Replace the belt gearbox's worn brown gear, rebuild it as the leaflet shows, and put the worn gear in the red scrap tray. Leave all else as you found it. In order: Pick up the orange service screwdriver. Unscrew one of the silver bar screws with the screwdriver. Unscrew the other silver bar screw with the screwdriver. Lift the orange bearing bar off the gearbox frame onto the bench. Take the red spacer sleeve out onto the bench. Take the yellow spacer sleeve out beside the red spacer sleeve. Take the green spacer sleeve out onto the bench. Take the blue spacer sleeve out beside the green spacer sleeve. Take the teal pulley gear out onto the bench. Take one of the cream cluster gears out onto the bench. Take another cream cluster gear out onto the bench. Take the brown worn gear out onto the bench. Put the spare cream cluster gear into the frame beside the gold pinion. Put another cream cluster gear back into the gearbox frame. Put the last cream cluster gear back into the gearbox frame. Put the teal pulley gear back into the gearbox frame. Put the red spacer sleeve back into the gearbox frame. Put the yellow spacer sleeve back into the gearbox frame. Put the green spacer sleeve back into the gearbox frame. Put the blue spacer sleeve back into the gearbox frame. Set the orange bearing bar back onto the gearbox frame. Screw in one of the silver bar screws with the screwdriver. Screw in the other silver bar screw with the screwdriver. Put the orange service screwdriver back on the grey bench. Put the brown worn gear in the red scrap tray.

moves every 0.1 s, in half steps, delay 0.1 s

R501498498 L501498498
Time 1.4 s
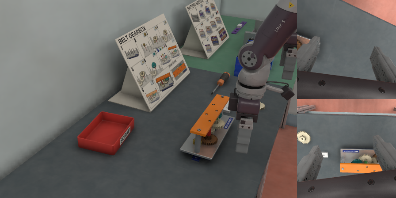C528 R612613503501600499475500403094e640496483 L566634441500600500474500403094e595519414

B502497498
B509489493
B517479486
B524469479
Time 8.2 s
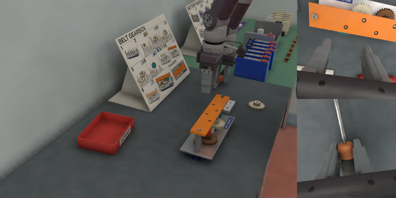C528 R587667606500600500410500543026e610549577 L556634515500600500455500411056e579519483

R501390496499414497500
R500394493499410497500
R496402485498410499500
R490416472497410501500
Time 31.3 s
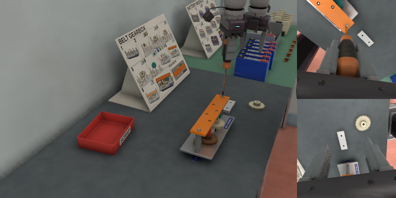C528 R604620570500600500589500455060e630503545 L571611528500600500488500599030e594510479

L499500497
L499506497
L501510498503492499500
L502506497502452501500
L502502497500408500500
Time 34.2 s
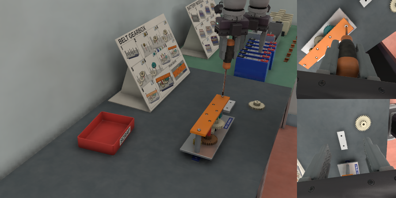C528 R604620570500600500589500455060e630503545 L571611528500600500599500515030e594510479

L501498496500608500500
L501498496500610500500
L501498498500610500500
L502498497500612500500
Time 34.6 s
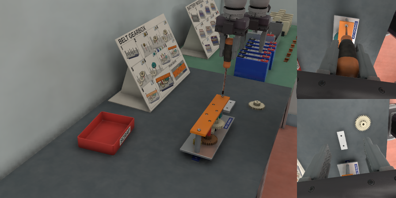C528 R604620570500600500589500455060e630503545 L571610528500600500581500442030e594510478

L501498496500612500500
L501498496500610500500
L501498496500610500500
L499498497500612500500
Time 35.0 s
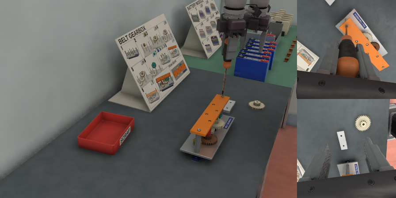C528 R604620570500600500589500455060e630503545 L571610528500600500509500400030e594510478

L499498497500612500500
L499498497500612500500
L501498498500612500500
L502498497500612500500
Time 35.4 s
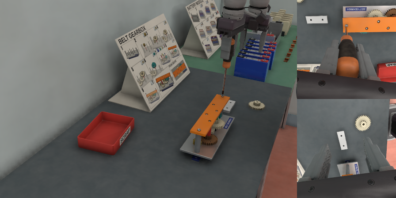C528 R604620570500600500589500455060e630503545 L571610528500600500430501429030e594510478

L502498497500610500500
L499498497500612500500
L499498497502612501500
L501498498502612501500
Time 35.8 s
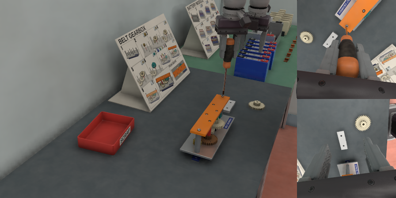C528 R604620570500600500589500455060e630503545 L571610528501600500400501507030e594510478

L501496498499612502500
L501496498500612500500
L501500498502610501500
L501500498502604501500
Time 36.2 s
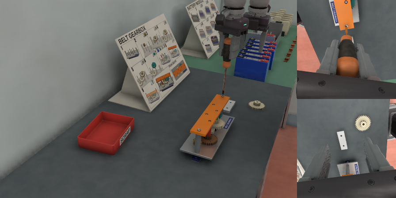C528 R604620570500600500589500455060e630503545 L571610528500600500441500581030e594510478

L502498497500564500500
hold
hold
L499498497500500500500
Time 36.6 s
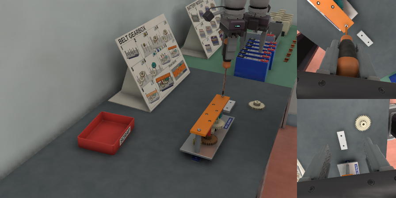C528 R604620570500600500589500455060e630503545 L571610528500600500487500599030e594510478

hold
hold
L501500498500502500500
L501502498
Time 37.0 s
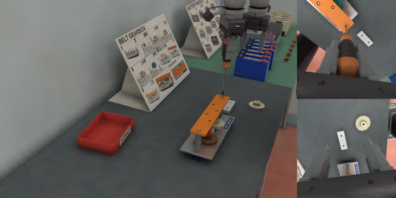C528 R604620570500600500589500455060e630503545 L571610528500600500487500599030e594510478

L499506497
L501510496503492499500
L502506497503452499500
L502502497500410500500
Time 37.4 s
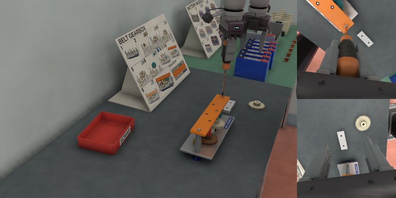C528 R604620570500600500589500455060e630503545 L571612528500600500486500599030e594511479

L501502498500392500500
L501502498500388500500
L502502497500386500500
L501502496501386498500
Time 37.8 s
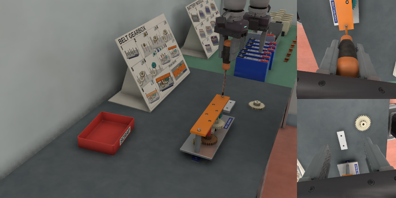C528 R604620570500600500589500455060e630503545 L571612528500600500421500562030e594511479

L501502496501386498500
L502502497500388500500
L502502497500388500500
L501502498500386500500
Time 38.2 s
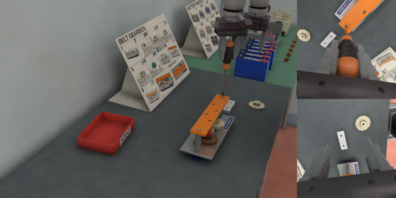C528 R604620570500600500589500455060e630503545 L571612528500600500402500480030e594511479

L501502498500388500500
L502502497502388501500
L502502497502386501500
L501502498502386501500
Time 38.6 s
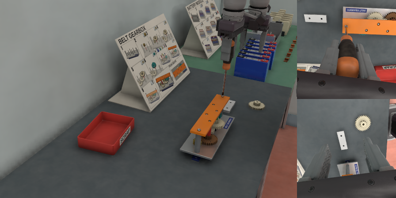C528 R604620570500600500589500455060e630503545 L571612528500600500452500412030e594511479

L501502498500388500500
L499502497502388501500
L499502497502386501500
L501502498502386501500
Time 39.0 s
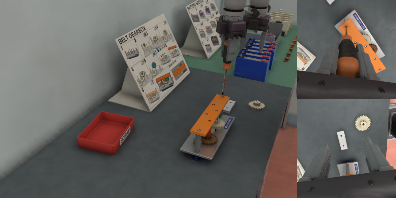C528 R604620570500600500589500455060e630503545 L572612528500600500536500407030e594511479

L501502498502388501500
L499502497500388500500
L499502497500388500500
L501500498500396500500
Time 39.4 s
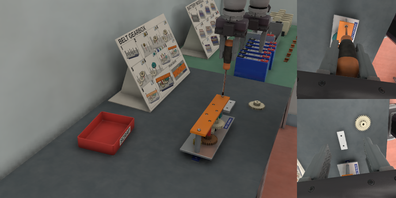C528 R604620570500600500589500455060e630503545 L571612528501600500594499467030e594511479

L502494497502434501500
L502486497502486501500
L501486498500544500500
L502494497500590500500
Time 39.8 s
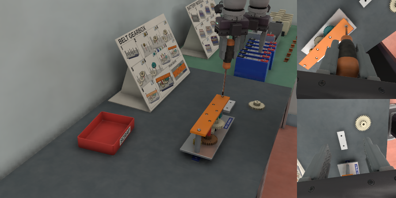C528 R604620570500600500589500455060e630503545 L571610528500600501599500514030e594510478

L502498497500608500500
L502498497500610500500
L501498496500610500500
L501498496500610500500
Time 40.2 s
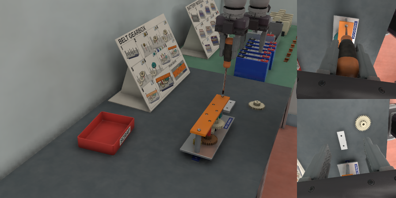C528 R604620570500600500589500455060e630503545 L572610528500600500581500441030e594510478

L501498496501612498500
L501498496501612498500
L499498497500610500500
L499498497500612500500
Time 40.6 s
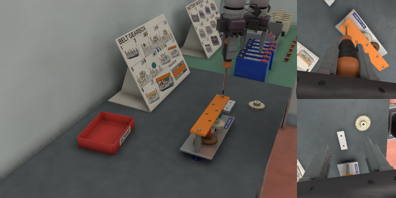C528 R604620570500600500589500455060e630503545 L572610528501600500508500400030e594510478

L501498498500612500500
L499498497502610501500
L501498496502612501500
L501498496500612500500
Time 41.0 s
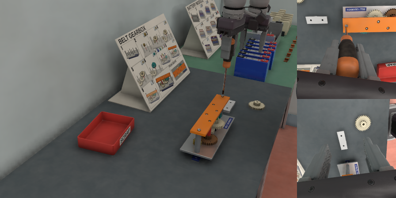C528 R604620570500600500589500455060e630503545 L571610528500600500430500429030e594510478

L501498498500612500500
L501498498500612500500
L499498497500610500500
L499498497500610500500
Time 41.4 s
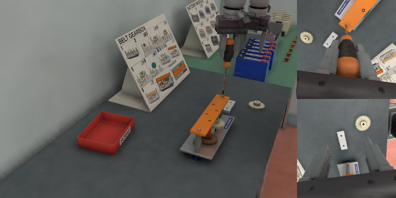C528 R604620570500600500589500455060e630503545 L571610528500600500400500508030e594510478

L501496498502612501500
L501498498502614501500
L501500498500612500500
L501500498500602500500
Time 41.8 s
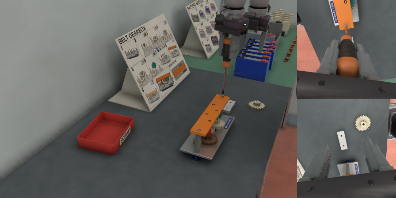C528 R604620570500600500589500455060e630503545 L571610528500600500442500581030e594510478

L501498498502564501500
hold
hold
L501498496500500500500
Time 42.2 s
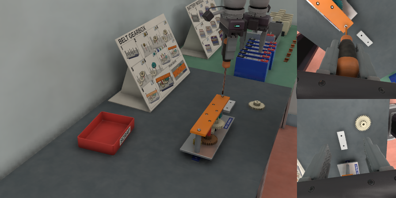C528 R604620570500600500589500455060e630503545 L571610528500600500488500599030e594510478

hold
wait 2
L502502497500502500500
L502506497
L502508497500492500500
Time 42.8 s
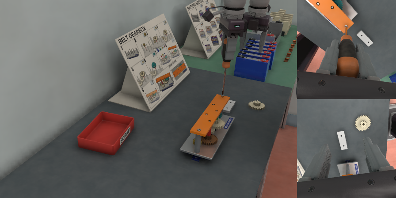C528 R604620570500600500589500455060e630503545 L571611528500600500489500599030e594510478

L501506498500452500500
L501502496500410500500
L501502496500390500500
L501502496500386500500
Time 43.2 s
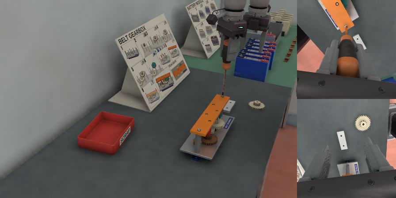C528 R604620570500600500589500455060e630503545 L571612528500600500454500589030e594511479

L502502497500388500500
L502502497500388500500
L502502497501388498500
L501502496501386498500
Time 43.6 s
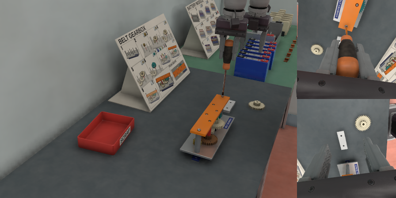C528 R604620570500600500589500455060e630503545 L571612528499600500403500523030e594511479

L502502497501386498500
L502502497500388500500
L502502497500388500500
L502502497500386500500
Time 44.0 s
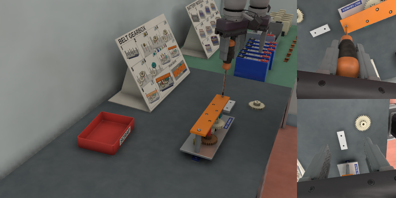C528 R604620570500600500589500455060e630503545 L571612528500600500419500441030e594510479

L502502497501388498500
L502502497501388498500
L502502497500386500500
L502502497500388500500
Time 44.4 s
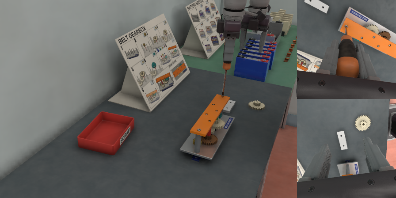C528 R604620570500600500589500455060e630503545 L571611528500600500493500400030e594510479

L502502497500388500500
L501502498500386500500
L501502498500386500500
L502502497500388500500
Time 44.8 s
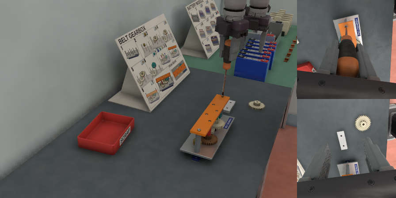C528 R604620570500600500589500455060e630503545 L572611528500600500572500431030e594511479

L501502496500388500500
L501500496500394500500
L502494497500436500500
L502486497500486500500
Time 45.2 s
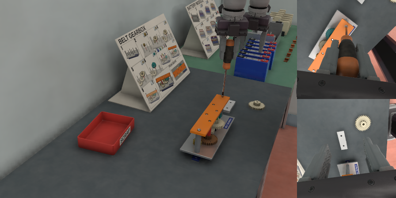C528 R604620570500600500589500455060e630503545 L571611528501600500600499507030e594510479

L502486497500544500500
L502494497500590500500
L502498497500608500500
L502498497500612500500
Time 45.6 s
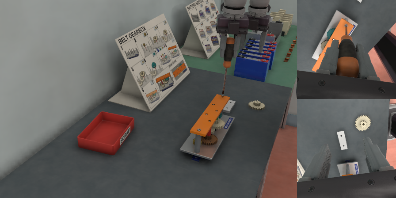C528 R604620570500600500589500455060e630503545 L572610528500600500598500481030e594510478

L501498496501612498500
L499498497501610498500
L499498497500612500500
L501498496500612500500
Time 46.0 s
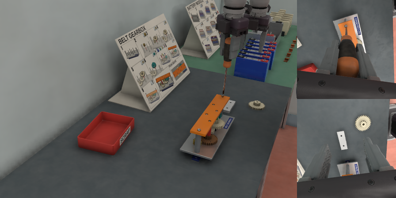C528 R604620570500600500589500455060e630503545 L572610528501600500549500413030e594510478

L501498496501610498500
L501498496501610498500
L499498497502612501500
L499498497502612501500
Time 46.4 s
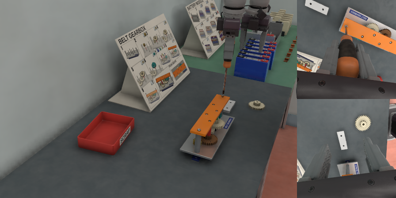C528 R604620570500600500589500455060e630503545 L572610528501600500466500406030e594510478

L499498497500612500500
L499498497500612500500
L501498498500610500500
L501496498500612500500
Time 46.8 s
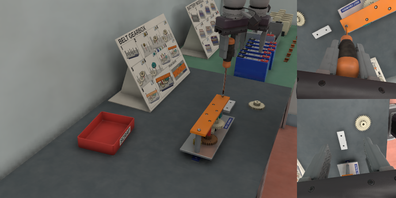C528 R604620570500600500589500455060e630503545 L571610528501600500406501466030e594510478

L501496498502612501500
L501498498502612501500
L501498498500612500500
L501498498500610500500
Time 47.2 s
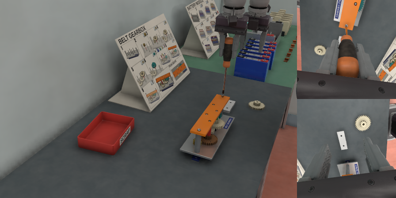C528 R604620570500600500589500455060e630503545 L571610528500600500413500550030e594510478

L501500498500612500500
L502500497500604500500
L501498496503564499500
hold
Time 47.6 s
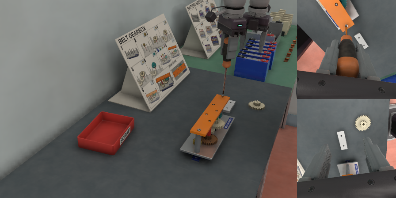C528 R604620570500600500589500455060e630503545 L571610528500600499479501598030e594510479

L499498497500502500500
L501498498
hold
hold
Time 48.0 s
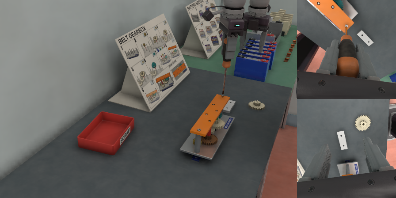C528 R604620570500600500589500455060e630503545 L571610528500600500488500599030e594510478

hold
L501500496
L499502497
L501506498
L502508497502494501500
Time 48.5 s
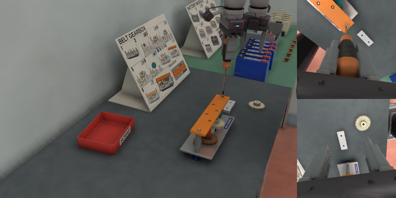C528 R604620570500600500589500455060e630503545 L571610528500600500488500599030e594510479

L502506497502454501500
L502502497500410500500
L501502496500390500500
L501502496501388498500
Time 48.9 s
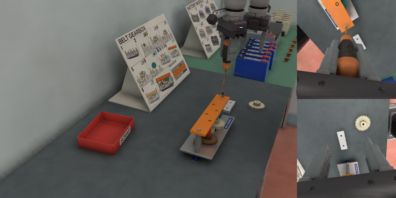C528 R604620570500600500589500455060e630503545 L571611528499600500454500589030e594510479

L501502496501386498500
L502502497500388500500
L502502497500388500500
L501502498501386498500
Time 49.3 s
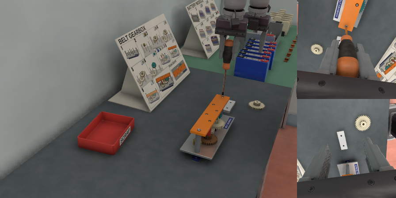C528 R604620570500600500589500455060e630503545 L571611528499600500403499523030e594510479

L499502497501386498500
L502502497501388498500
L502502497500388500500
L502502497500388500500
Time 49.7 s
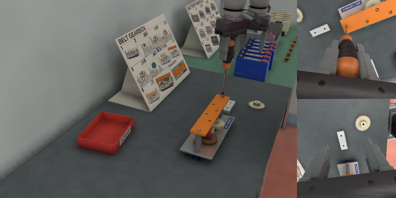C528 R604620570500600500589500455060e630503545 L571611528500600500420500440030e594510479

L502502497502388501500
L502502497502388501500
L501502498500388500500
L501502498500386500500
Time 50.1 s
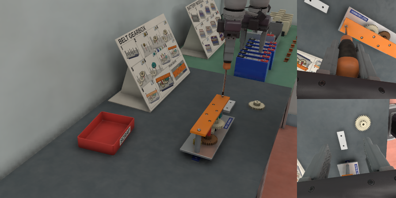C528 R604620570500600500589500455060e630503545 L572611528500600500493500400030e594510479

L502502497502386501500
L501502496502388501500
L499502497502388501500
L501502498500386500500
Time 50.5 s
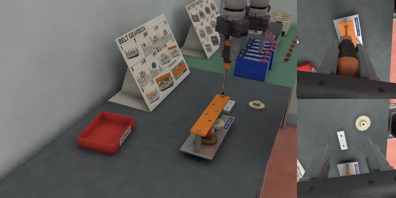C528 R604620570500600500589500455060e630503545 L572611528500600500572500430030e594510479

L501502498500386500500
L502500497500396500500
L502494497500436500500
L502486497500486500500
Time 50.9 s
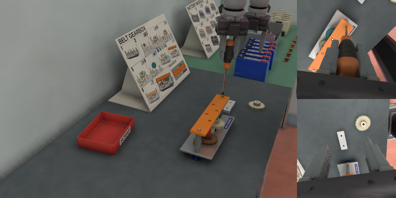C528 R604620570500600500589500455060e630503545 L572611528500600500600500507030e594510479

L502486497500544500500
L502494497500590500500
L502498497500608500500
L501498496501610498500
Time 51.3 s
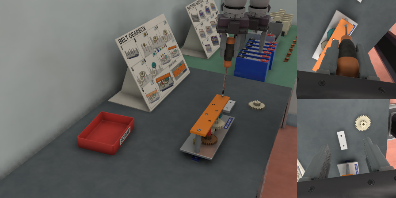C528 R604620570500600500589500455060e630503545 L572610528500600500598500480030e594510478

L501498496501610498500
L501498496500610500500
L501498496500610500500
L501498496500612500500
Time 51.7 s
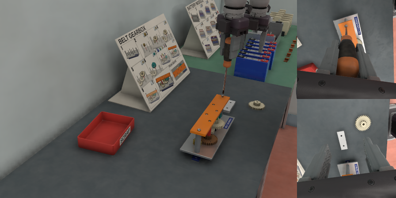C528 R604620570500600500589500455060e630503545 L572610528500600500549500413030e594509478

L499498497500612500500
L499498497500612500500
L499498497500612500500
L499498497500612500500
